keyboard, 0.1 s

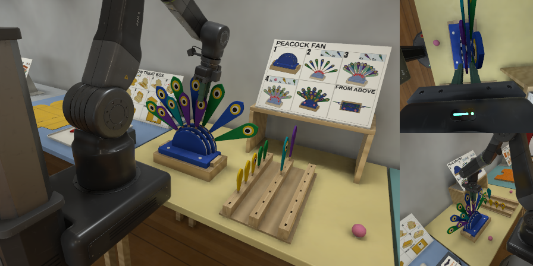R 18 268 949, -16 98 10, 52 0 86, 15. Base. Camera 557, 1 40 92, 100 -3 0

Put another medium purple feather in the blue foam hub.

> r3
